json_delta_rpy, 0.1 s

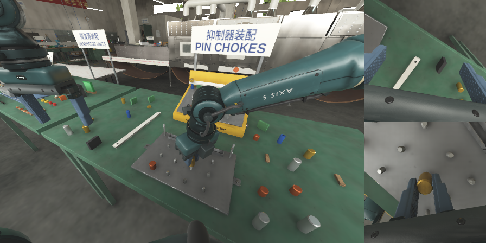R 368 4 910, 13 11 -99, 65 -76 0, 21. L 340 327 1060, 0 0 -100, 0 100 0, 110. Base. Head 6 34. Camera 117 9 1227, 82 8 -57, 10 -99 0

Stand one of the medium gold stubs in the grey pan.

{"right": {"position": {"x": 0.4, "y": -0.4, "z": -1.6}, "grip": 0.00}}
